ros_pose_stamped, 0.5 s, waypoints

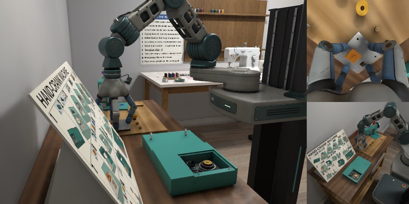R 576 -4 37, 0 0 -100, 1 100 0, 76, tips 0 -47 157, 49 0 157, 0 47 157, -51 0 157. Base. Camera 657 812 324, -26 -93 -26, -96 27 0
pose: {position: {x: 0.5762, y: -0.0037, z: 0.0373}, orientation: {x: 0.003, y: 1.000, z: -0.001, w: 0.000}}
gripper: {position: 0.0758}
thumb: {thumb_x: 0.0000, thumb_y: -0.0473, thumb_z: 0.1570}
index: {index_x: 0.0494, index_y: 0.0000, index_z: 0.1568}
middle: {middle_x: 0.0000, middle_y: 0.0475, middle_z: 0.1572}
ring: {ring_x: -0.0506, ring_y: 0.0000, ring_z: 0.1571}
base: {forward: 0.0000, left: 0.0000, turn_left: 0.000}

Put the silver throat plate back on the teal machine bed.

pose: {position: {x: 0.5734, y: -0.0006, z: 0.0797}, orientation: {x: 0.003, y: 1.000, z: -0.002, w: 0.000}}
gripper: {position: 0.0609}
thumb: {thumb_x: 0.0000, thumb_y: -0.0294, thumb_z: 0.1521}
index: {index_x: 0.0214, index_y: 0.0000, index_z: 0.1488}
middle: {middle_x: 0.0000, middle_y: 0.0206, middle_z: 0.1492}
ring: {ring_x: -0.0225, ring_y: 0.0000, ring_z: 0.1501}
